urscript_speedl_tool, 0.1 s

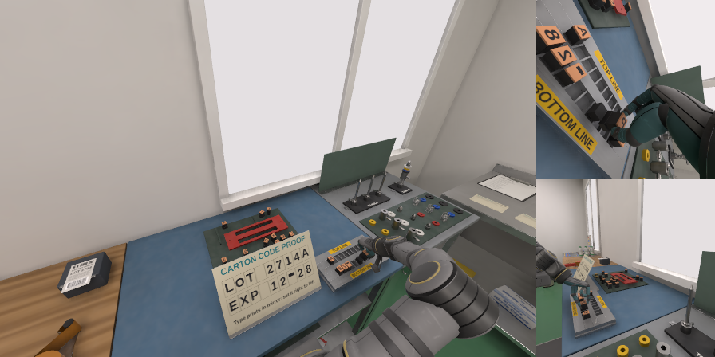R 399 677 532, 29 94 18, -42 -4 91, 9, tips 13 24 104, 14 53 105, 6 38 52. Base. Head -26 31. Camera 743, 0 52 85, 100 0 0

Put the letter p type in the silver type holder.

speedl(in_tool([0.003, -0.013, 0.010, 0.00, 0.00, 0.00]), a=5)
rq_move(255)
set_thumb([0.000, 0.000, 0.000])
set_index([0.000, 0.000, 0.000])
set_middle([0.000, 0.000, 0.000])
set_base([0.000, 0.000, 0.00])
set_head([0.00, 0.00])
